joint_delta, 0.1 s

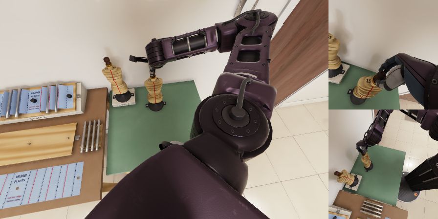R joints 84 81 -101 126 40 -79 114, 430 -357 293, 15 10 -98, 56 -83 0, 20, tips 12 22 104, 20 54 105, 5 55 105, -8 35 48, -18 34 44. Torso joints 774. Base. Head -49 61. Camera 93 -52 737, 32 -37 -87, -76 -65 0

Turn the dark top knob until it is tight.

R501500501496504501492485t502512497i499496499m500496499r500500500l500500500 B500500500 E501500
